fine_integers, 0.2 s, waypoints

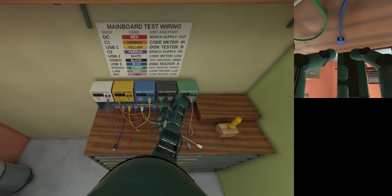R 433 -109 67, -61 20 -77, -64 -69 33, 29, tips 0 -23 152, 20 12 152, -19 11 152. Base. Head 0 50. Camera 107 0 792, 64 0 -77, 0 -100 0
43338,-10857,6662,26185,-12024,-10433,2883,0,-2277,15237,1994,1152,15211,-1935,1117,15205,0,0,0,6,8734

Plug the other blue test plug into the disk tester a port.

41368,-9881,5432,25639,-11796,-12002,2858,0,-2223,15236,2013,1131,15206,-1957,1099,15201,-5,0,-1,0,8708
